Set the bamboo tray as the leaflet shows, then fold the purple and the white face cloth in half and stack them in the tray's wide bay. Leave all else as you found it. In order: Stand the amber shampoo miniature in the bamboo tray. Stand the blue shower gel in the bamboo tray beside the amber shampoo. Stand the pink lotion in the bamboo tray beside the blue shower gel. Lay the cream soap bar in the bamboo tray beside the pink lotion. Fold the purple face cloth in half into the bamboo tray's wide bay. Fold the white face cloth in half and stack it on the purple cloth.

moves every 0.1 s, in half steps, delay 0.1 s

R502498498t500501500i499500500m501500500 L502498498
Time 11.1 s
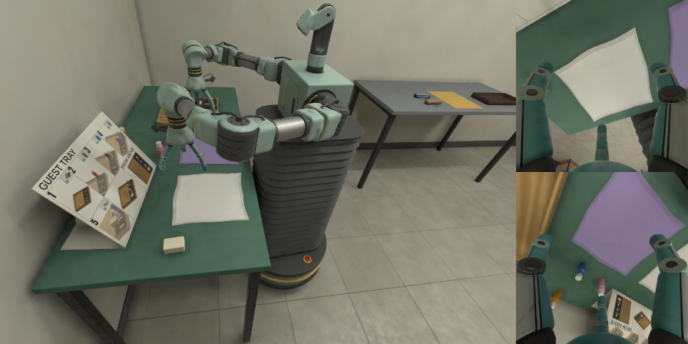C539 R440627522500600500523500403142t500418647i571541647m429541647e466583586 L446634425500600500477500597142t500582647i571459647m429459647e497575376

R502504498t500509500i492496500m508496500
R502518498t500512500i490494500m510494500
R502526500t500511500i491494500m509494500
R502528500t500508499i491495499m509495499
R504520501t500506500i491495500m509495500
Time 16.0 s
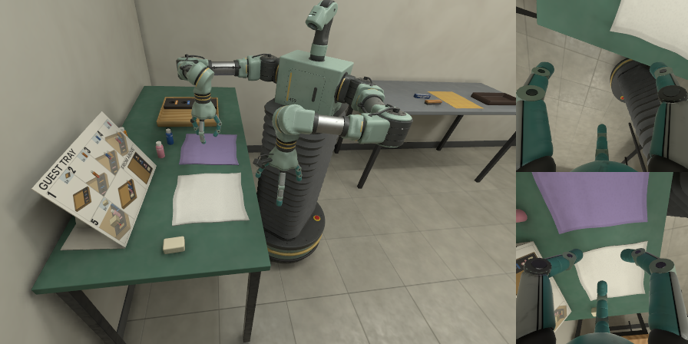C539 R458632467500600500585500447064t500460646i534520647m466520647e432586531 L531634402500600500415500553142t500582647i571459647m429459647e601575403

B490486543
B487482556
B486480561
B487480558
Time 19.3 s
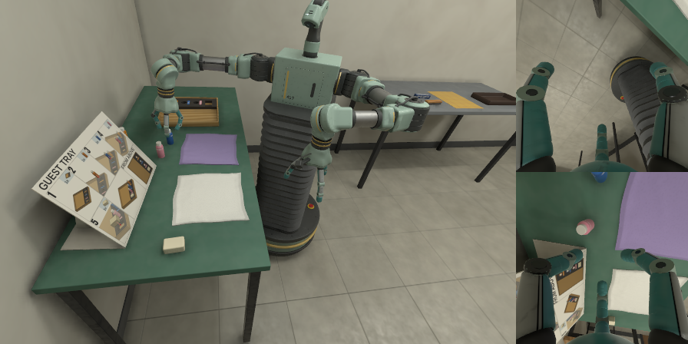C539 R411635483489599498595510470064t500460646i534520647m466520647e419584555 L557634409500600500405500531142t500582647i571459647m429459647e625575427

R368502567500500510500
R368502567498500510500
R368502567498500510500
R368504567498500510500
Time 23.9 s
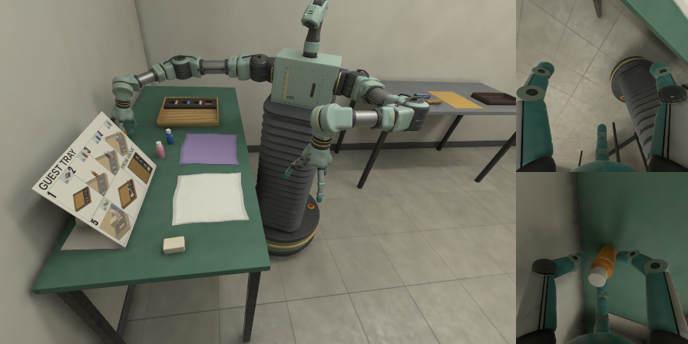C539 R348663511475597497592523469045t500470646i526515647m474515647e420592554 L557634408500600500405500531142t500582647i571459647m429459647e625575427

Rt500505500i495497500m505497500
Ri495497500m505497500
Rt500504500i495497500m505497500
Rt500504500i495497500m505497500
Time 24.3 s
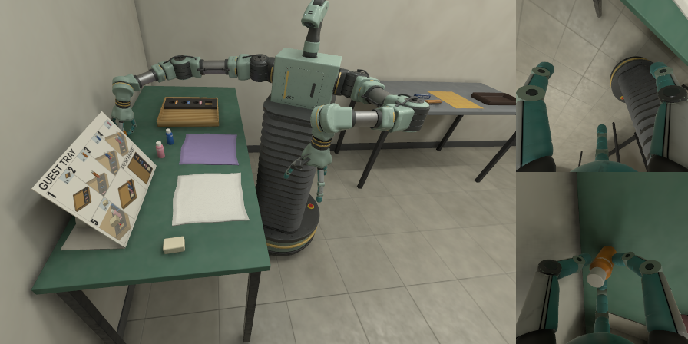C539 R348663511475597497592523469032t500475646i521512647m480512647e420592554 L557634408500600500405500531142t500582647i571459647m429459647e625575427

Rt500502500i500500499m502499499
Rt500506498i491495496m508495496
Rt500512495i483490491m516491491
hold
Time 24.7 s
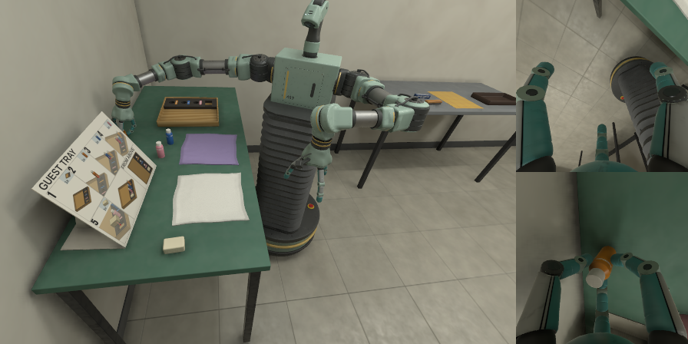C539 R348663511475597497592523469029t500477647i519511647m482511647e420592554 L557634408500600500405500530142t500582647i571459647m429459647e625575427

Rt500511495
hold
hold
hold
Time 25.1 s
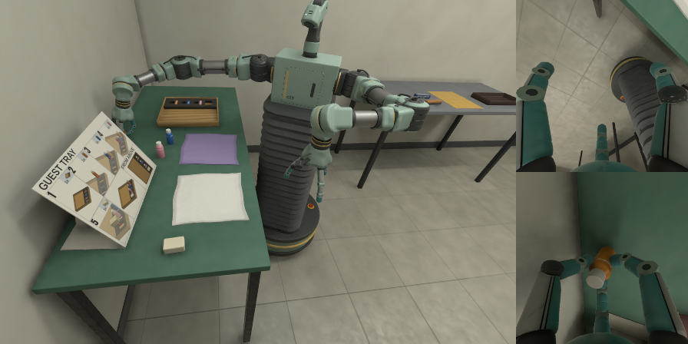C539 R348663511475597497592523469027t500477646i519510646m482510646e420592554 L557634408500600500405500531142t500582647i571459647m429459647e625575427

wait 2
R514474493
R527450479
R550430458498500500500
R571422438
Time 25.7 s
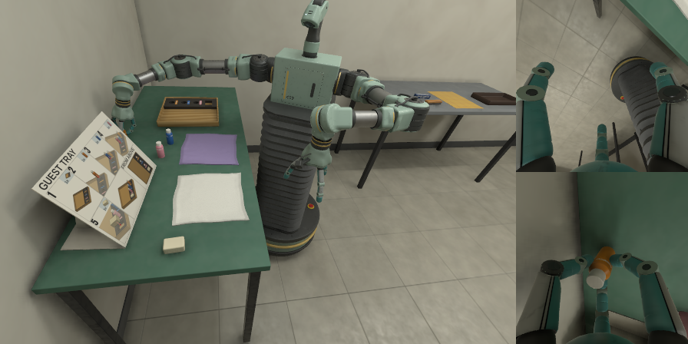C539 R350659509475597497592523469027t500477646i519510646m482510646e420590556 L557634408500600500405500531142t500582647i571459647m429459647e626575427

R584426427
R585434425498500500500
R571450438498500498500t500512494i482491490m517490491
R554464453t500510496i484492492m515491493
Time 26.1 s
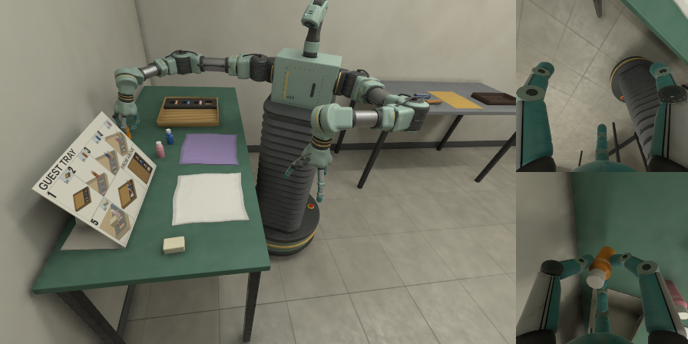C539 R362649498475597496592523469027t500478646i519511646m482510646e420587557 L557634408500600500405500530142t500582647i571459647m429459647e625575427

R533478473
hold
R509492496
hold
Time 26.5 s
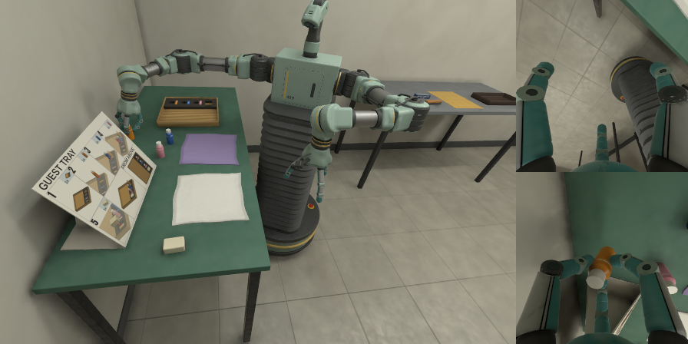C539 R367646493476597495593522469027t500477646i518511646m482510646e419587556 L557634408500600500405500530142t500582647i571459647m429459647e625575427

hold
hold
B500500499
B498500489
B494501472
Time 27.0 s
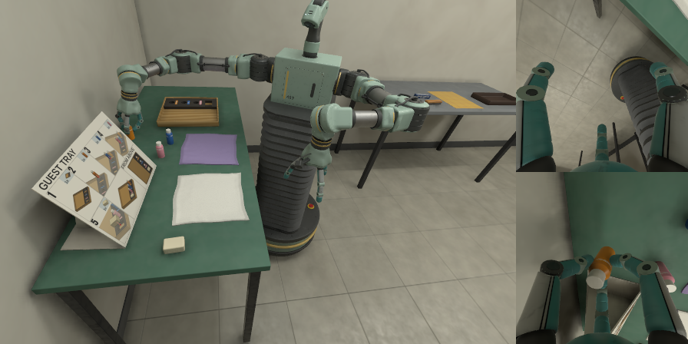C539 R367646495476597496592522468027t500477646i518511646m482510646e420587557 L556634408500600500405500531142t500582647i571459647m429459647e624575426

B491502455
B489502445
B488502444
B490501453
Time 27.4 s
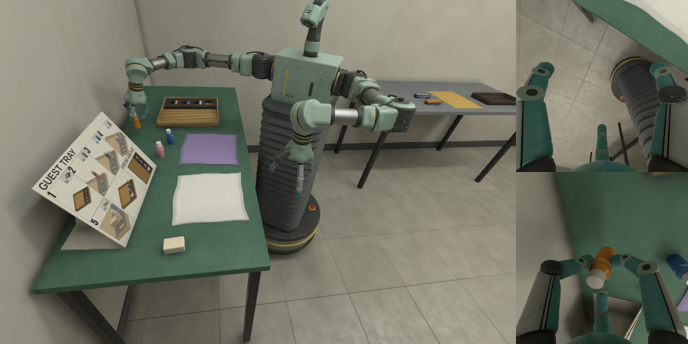C539 R364646529475597499587521455027t500477646i518511646m482510646e426587583 L539634416500600500411500545142t500582647i571459647m429459647e609575423

B494501470
B498500485
B498499483
B496497468
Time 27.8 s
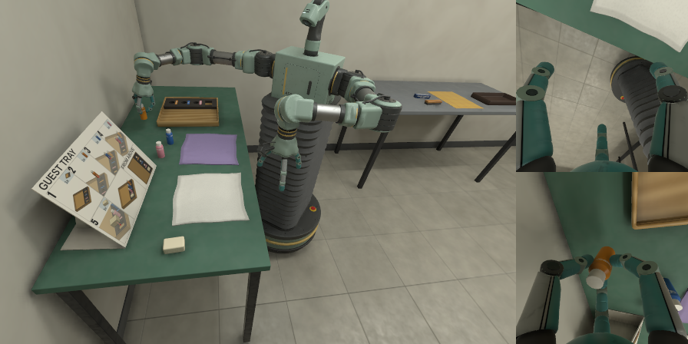C539 R364645543475597501584522449027t500477646i518511646m482510646e429587593 L531634419500600500414500551142t500582647i571459647m429459647e601575422

B493496451
B492496444
Rm516492492 B492496447
B494496460
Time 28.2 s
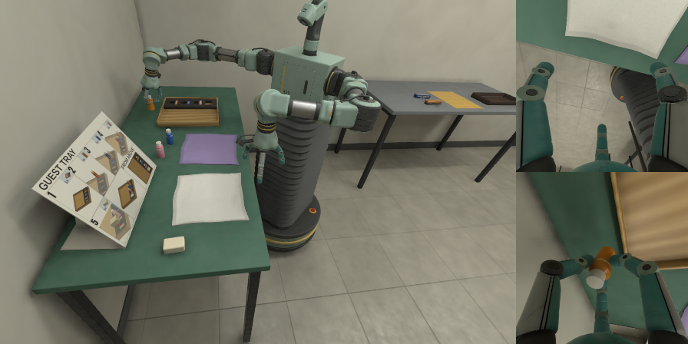C539 R366646579476597504575521437027t500477646i518511646m482510646e438587618 L512634431501600500423501563142t500582647i571459647m429459647e582575422

B497498478
B499499486
B500496477
B499493460
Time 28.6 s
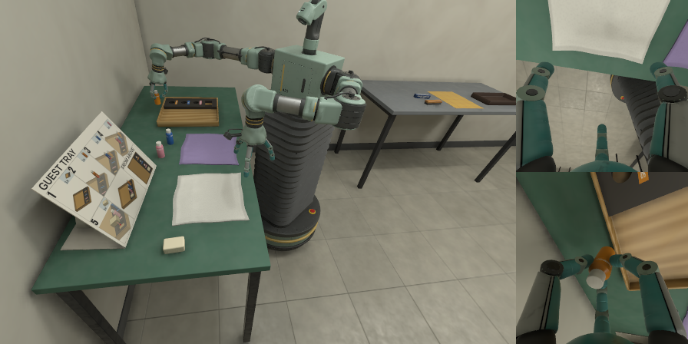C539 R368645591476597506571522433027t500477646i518511646m482510646e442587627 L504635434500600501427500568142t500582647i571459647m429459647e573575423

B499491448
B498490445
B498490451
B499493466
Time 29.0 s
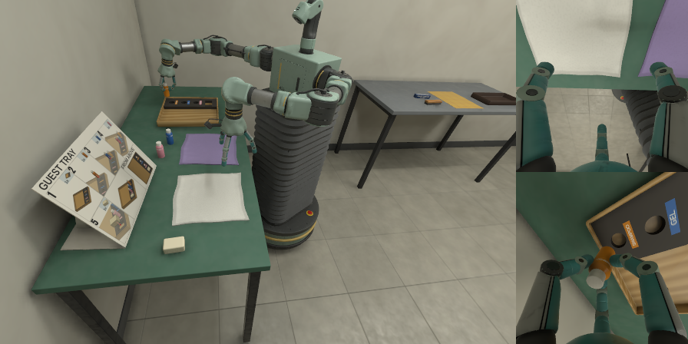C539 R373646627477597509560521423027t500477646i518511646m482510646e452587649 L484634451501600500438501578142t500582647i571459647m429459647e551575427

B500498484
hold
hold
hold
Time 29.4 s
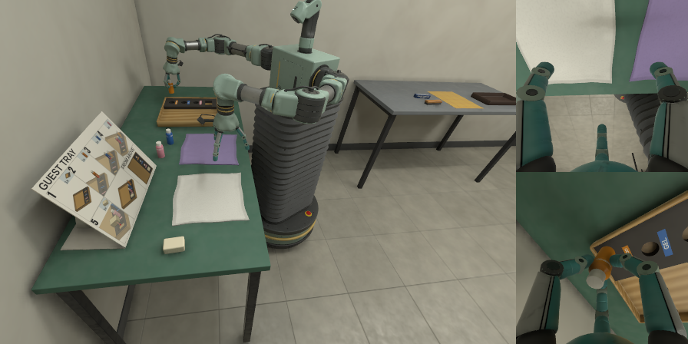C539 R375645631477597510558522421027t500477646i518511646m482510646e454587652 L481634452501600500440500580142t500582647i571459647m429459647e548575427

hold
hold
hold
hold
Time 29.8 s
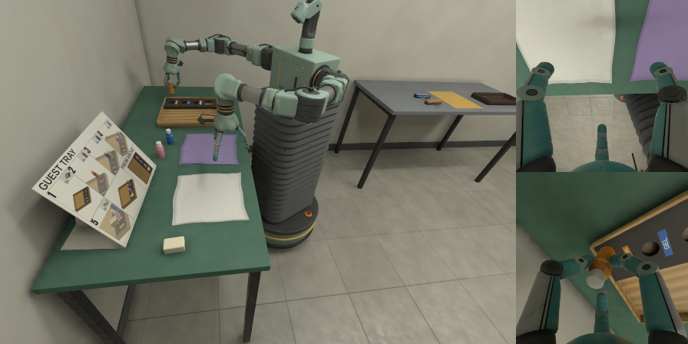C539 R375646632478597510558521421027t500477646i518511646m482510646e454587652 L481634453501600500440500580142t500582647i571459647m429459647e547575428

hold
hold
hold
hold
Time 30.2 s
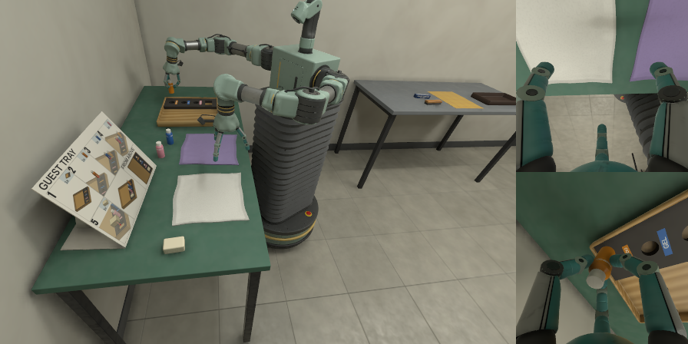C539 R375645631478597510558522421027t500477646i518511646m482510646e454587652 L481634452500600500440500580142t500582647i571459647m429459647e547575428

R506506483
R508514463
R511526443
R512534439498500500500
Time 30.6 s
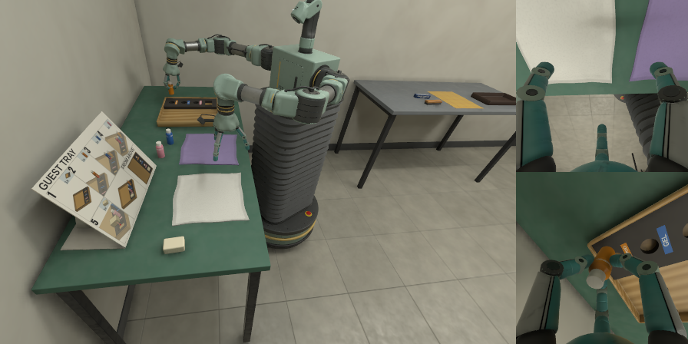C539 R376648627478597510558521421027t500477646i518511646m482510646e453588651 L481634452501600500440500580142t500582647i571459647m429459647e547575428

R511536449
R510532465
R508520483
hold
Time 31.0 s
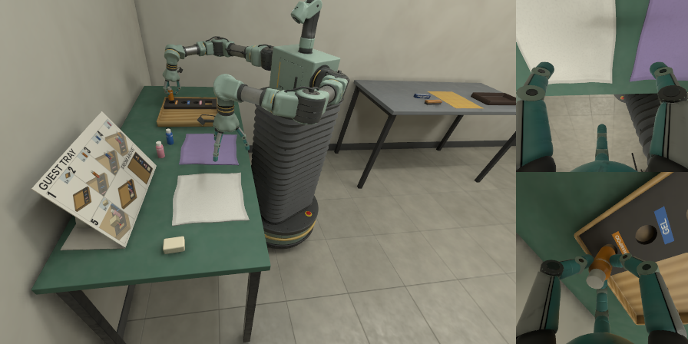C539 R377653621478597509558521421027t500477646i518511646m482510646e452589649 L481634452501600500440500580142t500582647i571459647m429459647e547575428

hold
R502498498
hold
hold
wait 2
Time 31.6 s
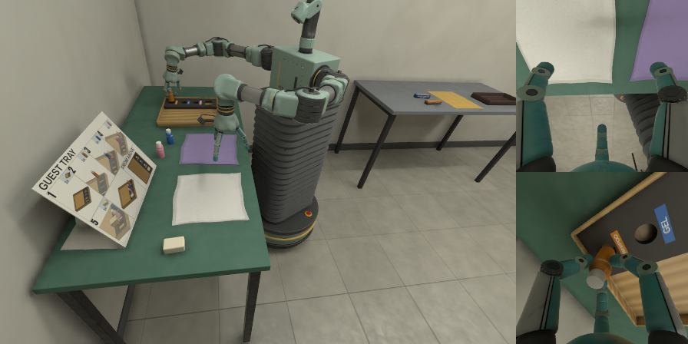C539 R377654620478597509558520421027t500477646i518511646m482510646e452590649 L481634452501600500440500580142t500582647i571459647m429459647e547575428

R504498499
R502502498
R502508498
R502510498498498502500
R502512500
R504510501
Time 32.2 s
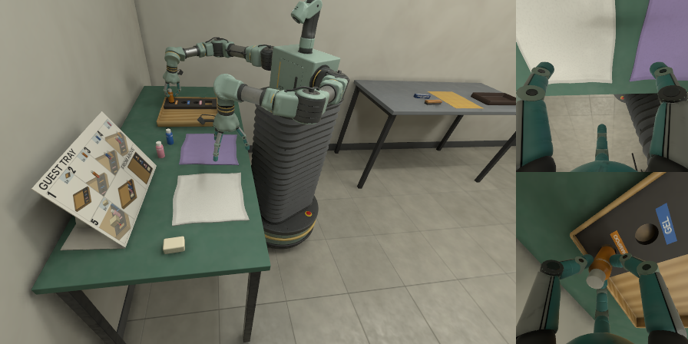C539 R377656620478597509558520421027t500477646i518511646m482510646e452590649 L481634452501600500440500580142t500582647i571459647m429459647e547575428

R504512501
R504512499
R502512498
R502512498
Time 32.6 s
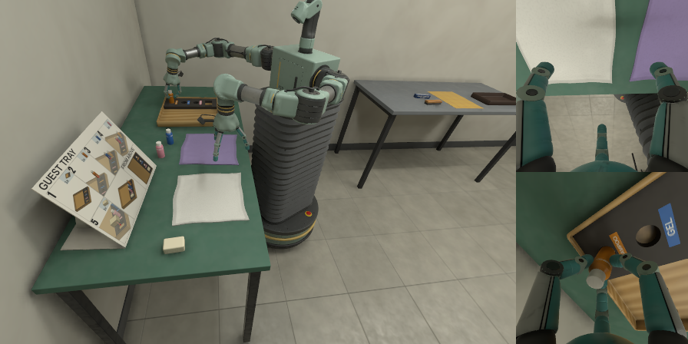C539 R377658620477597508558520421027t500477646i518511646m482510646e452591649 L481634452501600500440500580142t500582647i571459647m429459647e547575428

R502512500
R504508501
hold
hold
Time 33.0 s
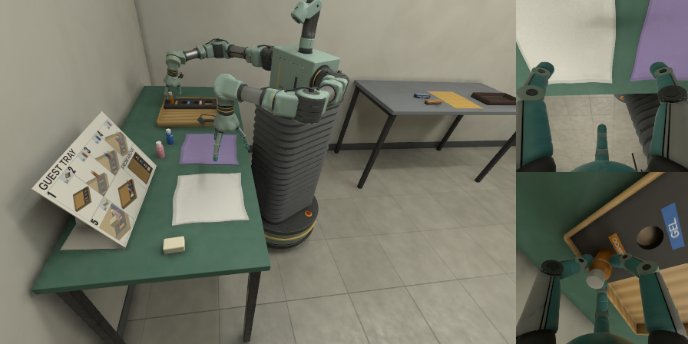C539 R377661620477597508558520421027t500477646i518511646m482510646e452592649 L481634452501600500440500580142t500582647i571459647m429459647e547575428

hold
R502496498t500507497i489494495m512495495
R502494498t500502499i497498499m503498499
Rt500499500i501500500m499500500
R502488498t500498500i502501500m498501500
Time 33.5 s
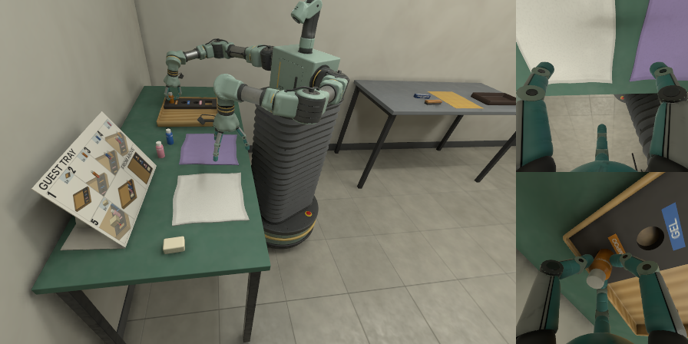C539 R377661620477597508558520421029t500476646i519511647m482511647e452592649 L481634452501600500440500580142t500582647i571459647m429459647e547575428

R502470498t500497500i502502500m497502500
R505448497t500496500i504503500m496502500
R509422479500500498500t500487501i511507500m488507500
R514406456t500487501i513507500m487508500
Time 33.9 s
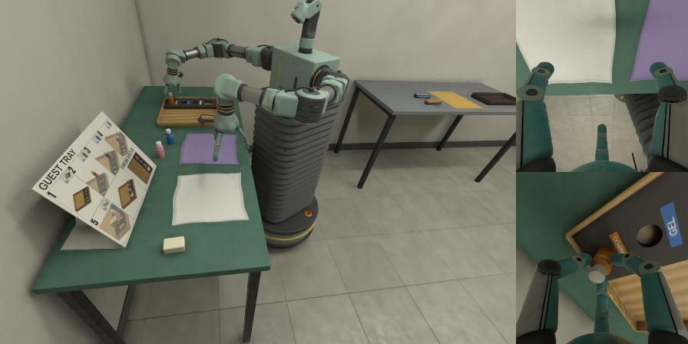C539 R376656620477597508558520421037t500472646i523513647m478513647e452590649 L481634452501600500440500580142t500582647i571459647m429459647e547575428

R522420421499500496500
R529444390497500493500t500496500
R535470371498500491500
R538484361498502491500
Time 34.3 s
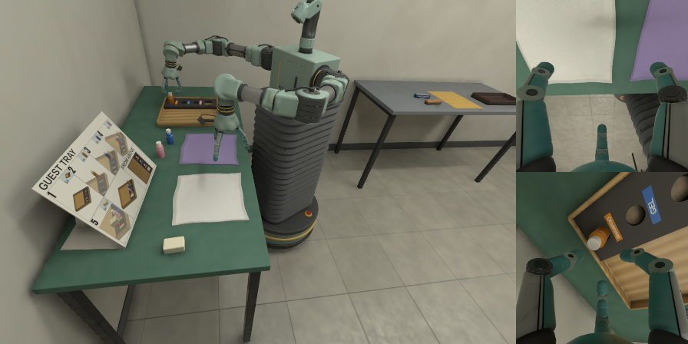C539 R379645608480598507559518421063t500460647i534519647m466520647e448588644 L481634452500600500440500580142t500582647i571459647m429459647e547575428

R538490359498502491500
R538492359496500491500
R540492357496500491500e457496408
R540492357496500491500
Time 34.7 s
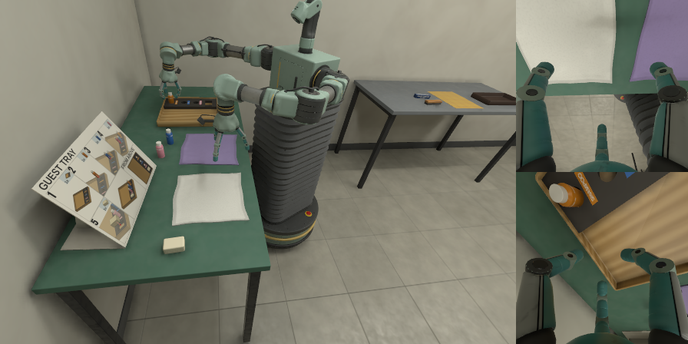C539 R385644586484599506559514421064t500460647i535520647m466520647e442588632 L481634452501600500440500580142t500582647i571459647m429459647e547575428

R540492357496500491500
R538492359496500491500
R538492359498500491500
R538492357498500491500
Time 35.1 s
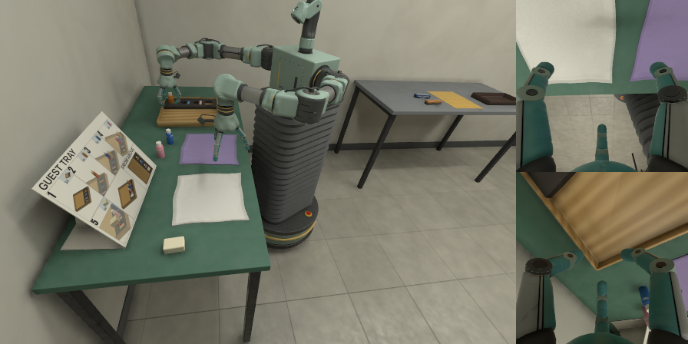C539 R391643563490599504560509420064t500460647i535520647m466520647e437587617 L481634452501600500440500580142t500582647i571459647m429459647e547575428

R538492357498500491500
R540492357496500491500
R540492357496500491500
R540492359496500491500
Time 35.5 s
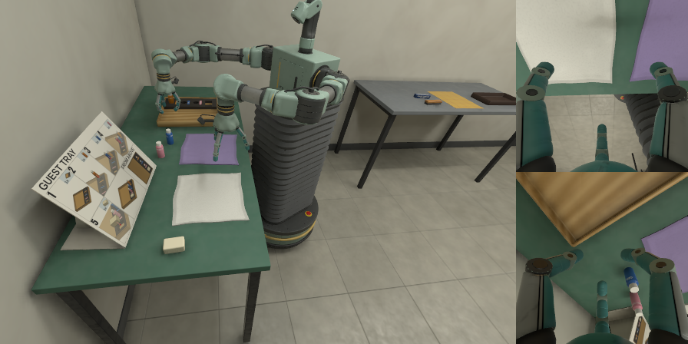C539 R396643541495600503560505420064t500460647i535520647m466520647e434587599 L481634452501600500440500580142t500582647i571459647m429459647e547575428

R536496369495500493500
R532500384497500493500
R525510415
R519518445
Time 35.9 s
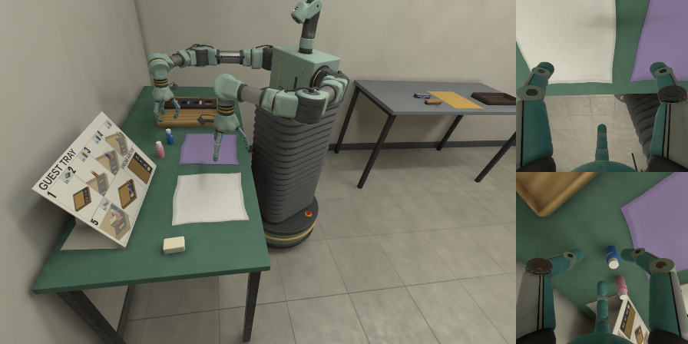C539 R401643520499600501560501420064t500460647i535520647m466520647e435587581 L481634452501600500440500580142t500582647i571459647m429459647e547575428

R511516472498500500500
hold
hold
hold
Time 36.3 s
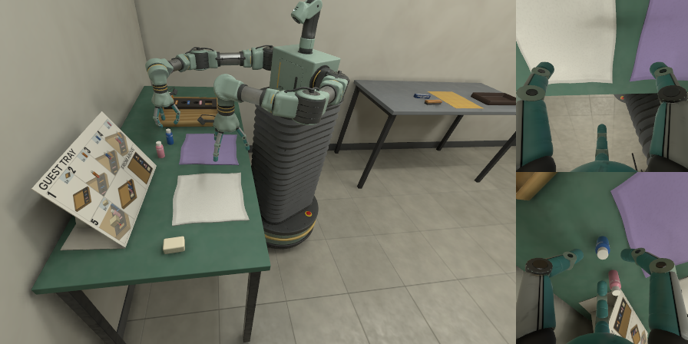C539 R402645515500600500560500420064t500460647i535520647m466520647e435589578 L481634452500600500440500580142t500582647i571459647m429459647e547575428

hold
R504498501
hold
R503500503
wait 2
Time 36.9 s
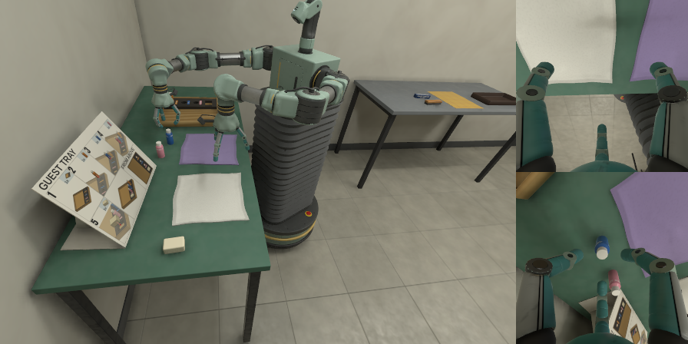C539 R403645515500600500560500420064t500460647i535520647m466520647e435589578 L481634452500600500440500580142t500582647i571459647m429459647e547575428

hold
R503520503t500501500i498499500m501499500
R503544503t500505499i494497499m506496499
R503566503t500501500i499500500m501499500
R502570502t500501500i499500500m501500500
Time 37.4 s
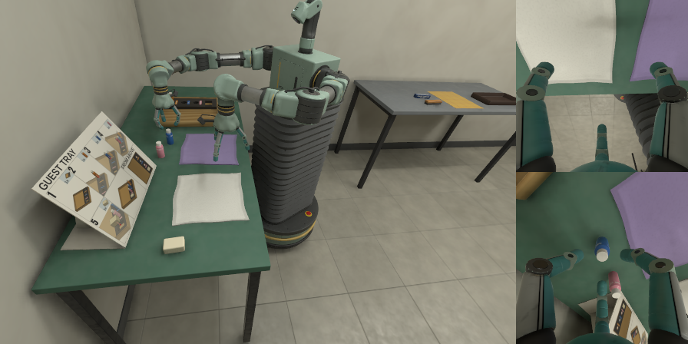C539 R403650515500600500560500420057t500463646i532518647m468518647e436593578 L481634452500600500440500580142t500582647i571459647m429459647e547575428

R504566501i501501500m499501500
R504554501
R504536501
hold
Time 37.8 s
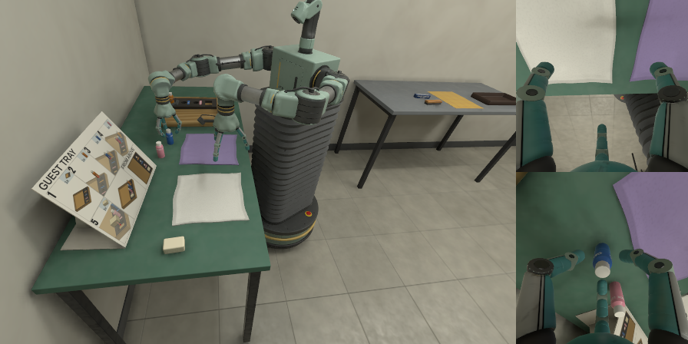C539 R403660515500600500560500420059t500463647i532519647m468519647e436598578 L481634452500600500440500580142t500582647i571459647m429459647e547575428

hold
hold
hold
Rt500504500i497498500m503498500
Rt500505500i496497500m504497500
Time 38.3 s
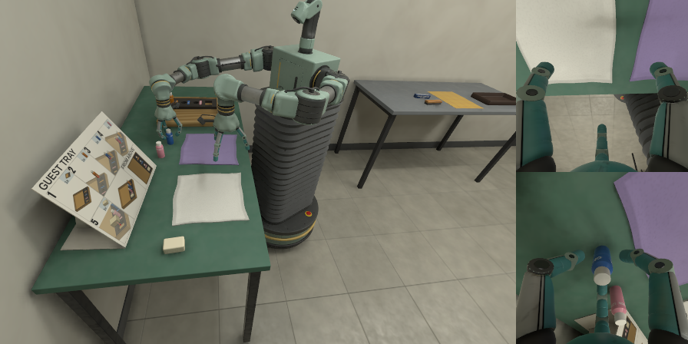C539 R403662515500600500560500420059t500463647i532519647m468519647e436599578 L481634452500600500440500580142t500582647i571459647m429459647e547575428

Rt500505500i496497500m504497500
Rt500505500i496498500m504497500
Rt500505500i496498500m504498500
Rt500505500i496498500m504498500
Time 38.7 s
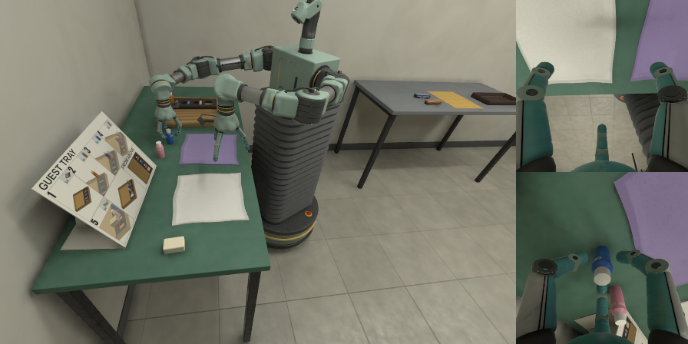C539 R403662515500600500560500420046t500470647i527516647m473515647e436599578 L481634452500600500440500580142t500582647i571459647m429459647e547575428

Rt500505500i496498500m504498500
Rt500505500i496498500m504498500
Rt500505500i496498500m504498500
Rt500505500i496497500m504498500
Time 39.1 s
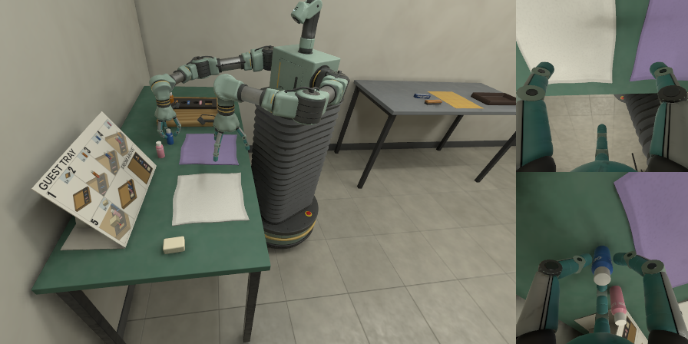C539 R403662515500600500560500420035t500476647i523513647m477513647e436599578 L481634452500600500440500580142t500582647i571459647m429459647e547575428

Rt500505500i496497500m504498500
Rt500505500i496497500m504497500
Rt500501499i499499499m501499499
Rt500507496i491495495m509494495
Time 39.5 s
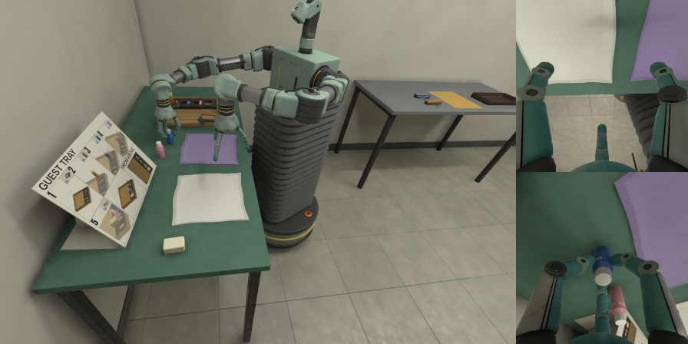C539 R403662515500600500560500420029t500480647i520511647m480512647e436599578 L481634452500600500440500580142t500582647i571459647m429459647e547575428

Rt500514493i483490491m517490491
Rt500518491i479488488m522487488
Rt500517492
Ri480489489
hold
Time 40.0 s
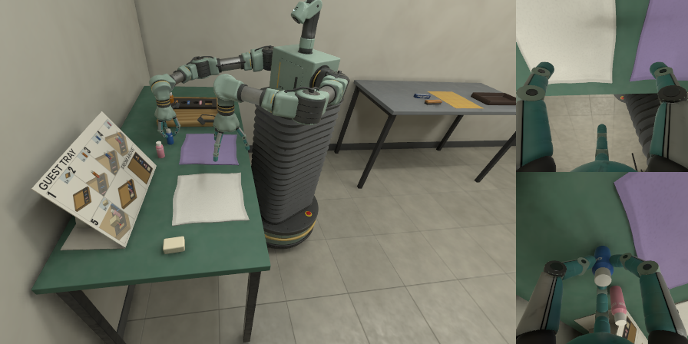C539 R403662515500600500560500420026t500481646i518511646m481511646e436599578 L481634452500600500440500580142t500582647i571459647m429459647e547575428

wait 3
R502496500
hold
hold
R503472505
R502448511
R498422534
R498412561
R495422595500500498500
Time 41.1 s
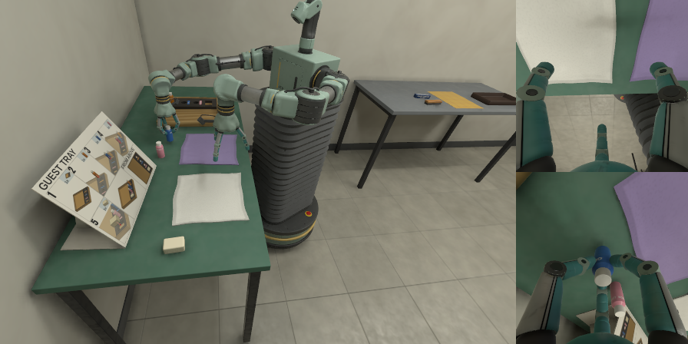C539 R402654518500600500560500420026t500481646i518511646m481511646e435594582 L481634452500600500440500580142t500582647i571459647m429459647e547575428

R494442620
R492468636
R493484642
R492494644
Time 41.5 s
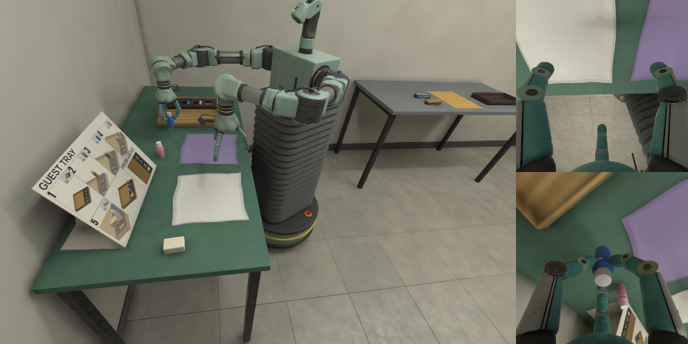C539 R401646536500600500560500420026t500481646i518511646m481511646e434589601 L481634452500600500440500580142t500582647i571459647m429459647e547575428

R492500644
R492502644
R492502644500500500500
R492502644
